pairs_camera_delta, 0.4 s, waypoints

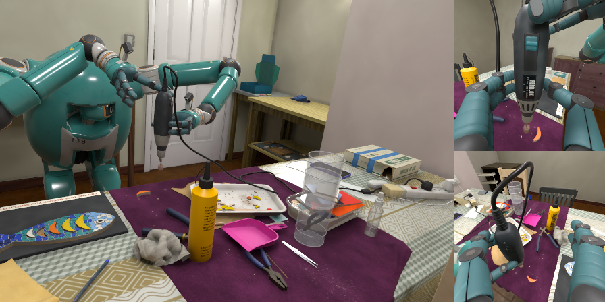R -197 -143 833, 76 61 -25, -47 24 -85, 126, tips 0 -75 146, 12 74 147, -12 74 147. L -175 -70 897, -43 24 -87, -90 -23 38, 39, tips 0 28 145, 12 -29 147, -12 -28 146. Base. Camera 450, 11 -94 -32

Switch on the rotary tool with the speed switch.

R: position x=+2 y=+15 z=-2 rotation rx=-0.1 ry=+0.0 rz=-0.1 thumb thumb_x=+0 thumb_y=+0 thumb_z=+0 index index_x=+0 index_y=+0 index_z=+0 middle middle_x=+0 middle_y=-1 middle_z=+0 | L: position x=+0 y=-1 z=+0 rotation rx=+0.0 ry=+0.5 rz=-0.3 grip=-14 thumb thumb_x=+0 thumb_y=-32 thumb_z=-14 index index_x=+0 index_y=+28 index_z=-9 middle middle_x=+0 middle_y=+26 middle_z=-9 | base forward=+0 left=+0 turn_left=+0.0
